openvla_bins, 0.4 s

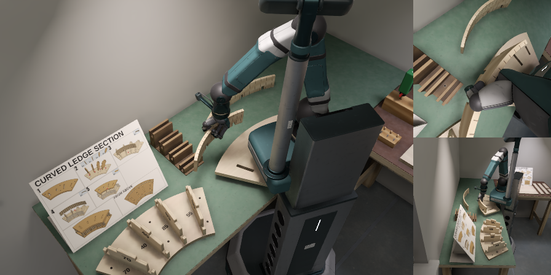R 16 14 1531, -45 83 34, 61 1 79, 0, tips 45 44 79, 19 35 75, 6 36 72. Base. Camera 1322, 0 -66 -75

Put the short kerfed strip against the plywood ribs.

100 178 77 128 119 117 0 128 128 128 128 128 128 128 128 128 128 128 128
